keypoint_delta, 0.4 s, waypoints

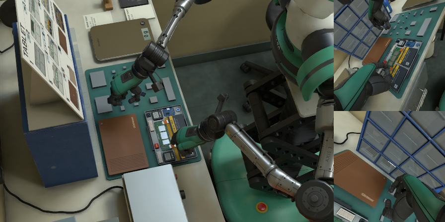R -117 1309 951, 0 100 0, -97 0 -24, 9, tips 17 29 106, 18 64 108, 6 43 74, -10 41 66, -22 40 59. L 92 1328 795, 13 99 -3, 96 -14 -26, 0, tips 32 -78 94, 29 -110 121, 5 -41 64, -10 -38 59, -22 -37 55. Base. Camera 1370, 1 82 58, 100 -1 0

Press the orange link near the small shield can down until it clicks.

R500500500496500499504500501t500500500i500500500m500500500r500500500l500500500 L501516502501499499501500498t500500500i500499500m500500500r500501500l501500500 B500500500
